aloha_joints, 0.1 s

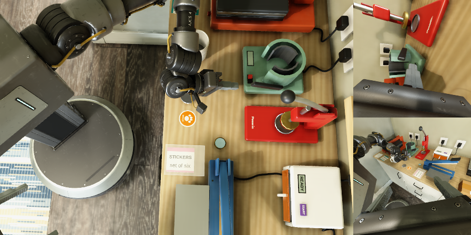R joints 96 38 -47 140 -63 12 -60, 371 -37 1238, 10 83 -55, 99 -6 10, 110. L joints 14 79 -44 133 -31 -99 -133, 416 564 936, 57 73 -37, -26 -27 -93, 0. Torso joints 734. Camera 544 201 1945, -17 15 -97, 68 73 0
[0.236, 1.378, -0.765, 2.323, -0.546, -1.722, -2.316, 0.00, 1.679, 0.661, -0.825, 2.442, -1.099, 0.209, -1.051, 1.00, 0.734]

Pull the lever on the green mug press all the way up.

[0.242, 1.375, -0.766, 2.313, -0.560, -1.714, -2.306, 0.00, 1.679, 0.661, -0.825, 2.442, -1.099, 0.209, -1.051, 1.00, 0.734]
